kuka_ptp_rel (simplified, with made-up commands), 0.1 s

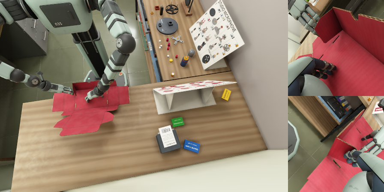R joints 105 39 25 116 9 0 -112, 357 -182 852, -2 -18 -98, 10 98 -18, 81, tips 13 -32 89, 18 110 90, 4 110 91, -11 111 87. L joints 87 19 40 91 2 -7 -107, 422 25 814, 2 -2 -100, -2 100 -2, 81, tips 13 11 103, 18 -89 104, 3 -90 105, -11 -90 102. Torso joints 825. Base. Camera 830 279 1754, -36 8 -93, 19 98 2

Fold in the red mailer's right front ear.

R: PTP_REL {A1 0.28, A2 -3.10, A3 1.09, A4 0.16, A5 2.17, A6 1.03, A7 3.01}
